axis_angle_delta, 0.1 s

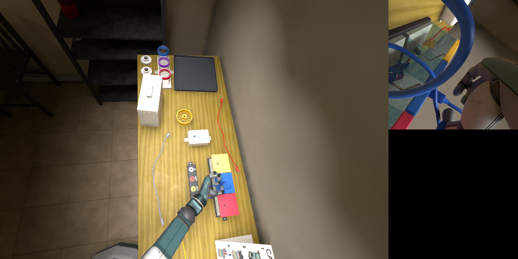R 399 -769 938, -19 -97 -16, 98 -20 3, 14, tips 17 26 106, 17 68 107, 6 43 75. Base. Camera 385 -480 1818, 32 -26 -91, -35 -93 14

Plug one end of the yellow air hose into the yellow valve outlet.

position: -0.6 2.3 1.4; rotation: 0.15 -0.12 0.98 0.1; gripper: 1.5; thumb: 0.0 0.0 0.1; index: 0.0 0.0 0.0; middle: 0.0 0.0 0.0
base: 0.0 0.0 0.0
